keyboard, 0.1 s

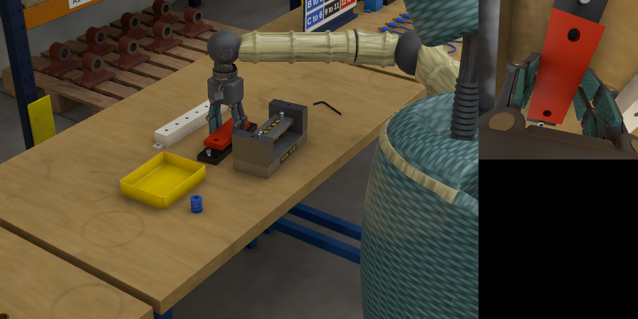R -59 1004 1843, 0 100 0, -87 0 49, 56. Base. Camera 1051, -1 51 86, 100 3 0

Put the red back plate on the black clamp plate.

> f2 x10
